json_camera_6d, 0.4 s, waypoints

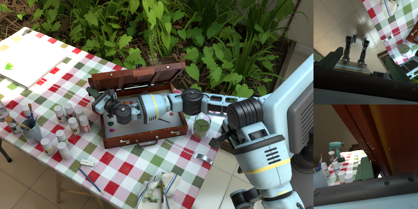R -309 -66 1249, -79 -53 31, 61 -67 41, 0. L 239 153 861, 7 62 78, -27 -74 62, 110. Camera 1856, 3 -65 -76
{"right": {"position": [-0.309, -0.066, 1.249], "rotation": [0.013, -0.514, -0.858, 0.611, -0.675, 0.414], "gripper": 0.000}, "left": {"position": [0.239, 0.153, 0.861], "rotation": [-0.959, 0.257, -0.120, -0.275, -0.739, 0.615], "gripper": 0.110}}

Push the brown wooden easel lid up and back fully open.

{"right": {"position": [-0.311, -0.124, 1.222], "rotation": [0.032, -0.467, -0.884, 0.618, -0.685, 0.385], "gripper": 0.000}, "left": {"position": [0.241, 0.153, 0.860], "rotation": [-0.959, 0.256, -0.121, -0.275, -0.739, 0.615], "gripper": 0.110}}
